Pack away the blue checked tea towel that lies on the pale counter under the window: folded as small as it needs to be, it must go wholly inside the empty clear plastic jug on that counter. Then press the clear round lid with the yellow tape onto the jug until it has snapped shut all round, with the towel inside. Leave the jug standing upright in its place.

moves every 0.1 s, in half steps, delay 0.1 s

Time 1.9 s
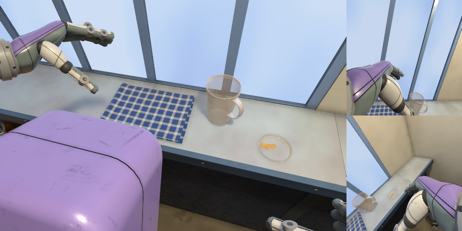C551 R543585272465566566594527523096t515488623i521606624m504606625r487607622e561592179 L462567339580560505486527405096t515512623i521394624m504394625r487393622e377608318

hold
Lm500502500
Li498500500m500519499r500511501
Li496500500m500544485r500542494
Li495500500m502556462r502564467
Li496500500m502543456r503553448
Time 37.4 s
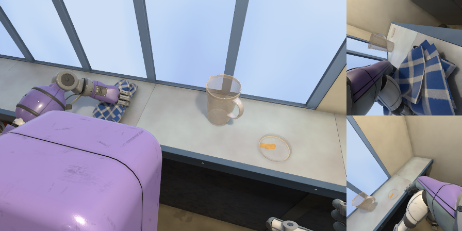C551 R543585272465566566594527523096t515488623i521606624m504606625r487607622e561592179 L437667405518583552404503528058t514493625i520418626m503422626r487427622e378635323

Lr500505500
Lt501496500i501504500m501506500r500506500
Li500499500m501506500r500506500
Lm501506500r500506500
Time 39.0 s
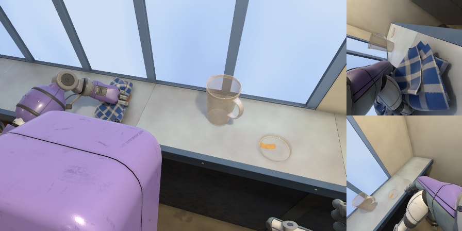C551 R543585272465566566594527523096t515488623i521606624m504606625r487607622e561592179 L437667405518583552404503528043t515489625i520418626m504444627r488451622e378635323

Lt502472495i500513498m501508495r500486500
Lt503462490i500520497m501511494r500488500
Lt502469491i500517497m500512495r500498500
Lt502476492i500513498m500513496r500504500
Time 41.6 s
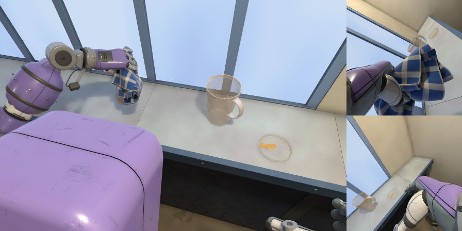C551 R542585272465566566594527523096t515488623i521606624m504606625r487607622e561592179 L461624400526583549406534493006t518465623i521439624m502448628r488450622e381623329

L591452479492480482500r500502500
L593454478492482482500e532480542
L593454478494482481500e540486547
L587454479495482482500r500502499e549488551
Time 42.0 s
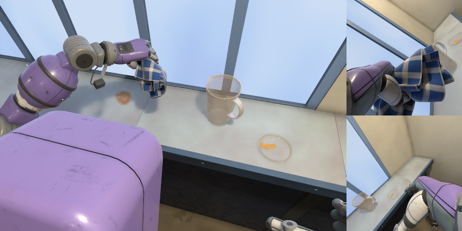C551 R542585272465566566594527523096t515488623i521606624m504606625r487607622e561592179 L478615396529583548412543480006t518465623i521439624m501449627r487450622e386618335

L577462482494484485500
L563466485495486487500
L543478490497490490500
L524486494499494494500
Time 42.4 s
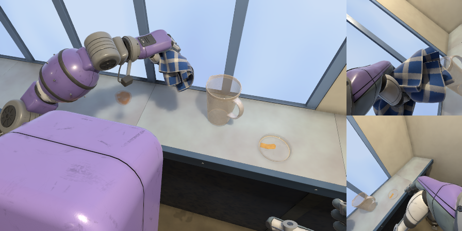C551 R543585272465566566594527523096t515488623i521606624m504606625r487607622e561592179 L495606392533581548421551467006t518465623i521439624m501449627r487451622e398617346

hold
hold
hold
hold
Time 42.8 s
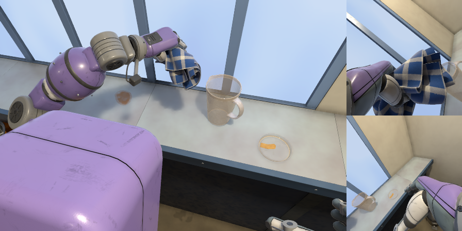C551 R542585272465566566594527523096t515488623i521606624m504606625r487607622e561592179 L497605391533581549422553466006t518465623i521439624m501449627r487451622e399617347

hold
L508500498497498499500
L517500497494496501500
L533502493487494505500
L550502491482492508500
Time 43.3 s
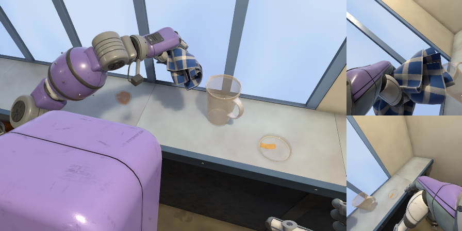C551 R542585272465566566594527523096t515488623i521606624m504606625r487607622e561592179 L499605391532582547423551463006t518465623i521439624m501449627r487451622e404617351

L564502487476488511500
L573502487470486512500t501473488
L578502484468484513500
L577504482471484514500
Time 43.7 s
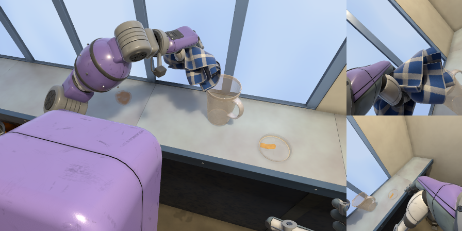C551 R542585272465566566594527523096t515488623i521606624m504606625r487607622e561592179 L511606388524591535423539450006t518465623i521439624m501449627r487451622e422618359

L575506483471484514500i499512496e620482513
L571508483471486514500
L559516487475488512500
L545528491477490513500
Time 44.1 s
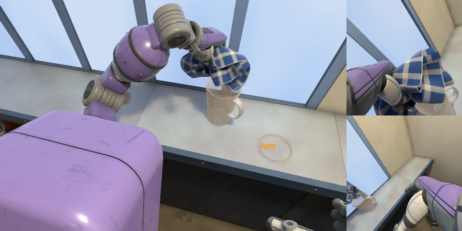C551 R543585272465566566594527523096t515488623i521606624m504606625r487607622e561592179 L526608384511598515426519436006t518465623i520439624m501449627r487451622e447616363

L528546496480494513500
L520560498484498516500
L510564501487500514500
L505560502489500513500r500502500
